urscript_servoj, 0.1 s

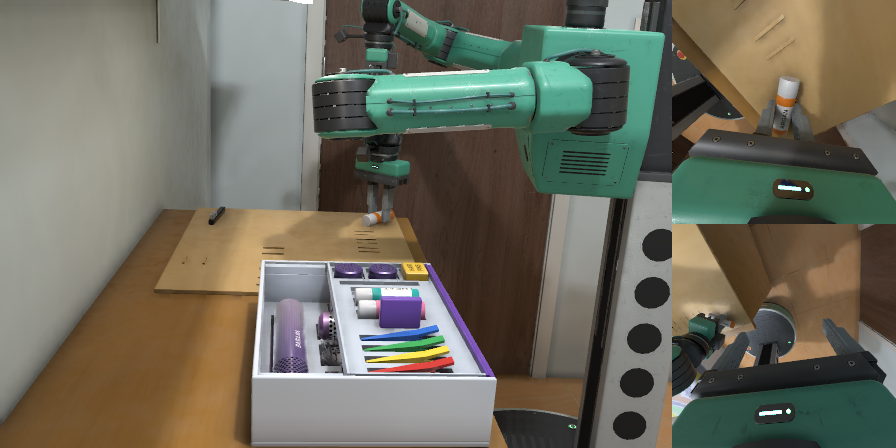R joints 97 58 -77 123 -77 103 -112, 458 -254 242, 0 0 -100, 0 -100 0, 110. L joints 86 14 -101 113 81 -81 157, 420 -34 28, 0 0 -100, 84 -55 0, 25. Torso joints 572. Base. Camera 338 1508 448, 11 -95 -28, -99 -12 5
servoj([1.6876, 1.0063, -1.3491, 2.1544, -1.3457, 1.7984, -1.9620]) # right
rq_move(0) # right
servoj([1.4964, 0.2488, -1.7567, 1.9800, 1.4165, -1.4161, 2.7414]) # left
rq_move(197) # left
set_torso([0.572])
set_base([0.000, 0.000, 0.0000])

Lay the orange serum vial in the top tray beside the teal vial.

servoj([1.5050, 0.2512, -1.7479, 1.9826, 1.4294, -1.4235, 2.7390]) # left
rq_move(206) # left
set_base([0.000, 0.000, -0.0003])
